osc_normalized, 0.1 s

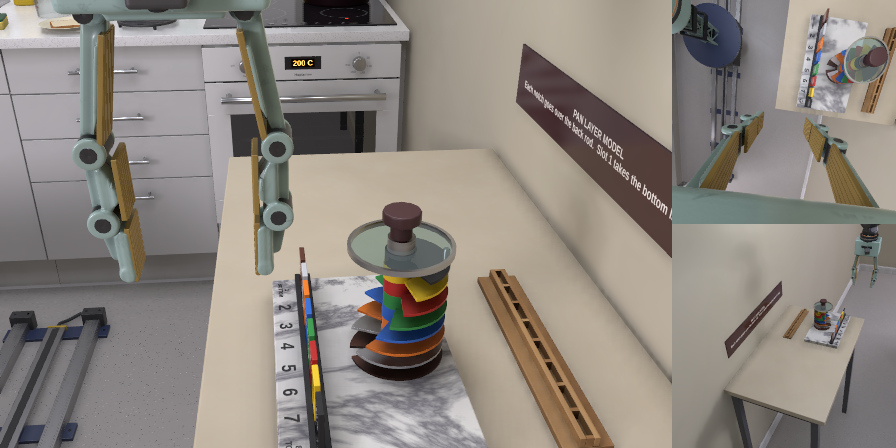R 696 -354 1137, 0 0 -100, 100 6 0, 80. Base. Camera 779 -788 1377, 3 88 -47, 100 -4 0

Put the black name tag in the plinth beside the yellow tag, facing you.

done
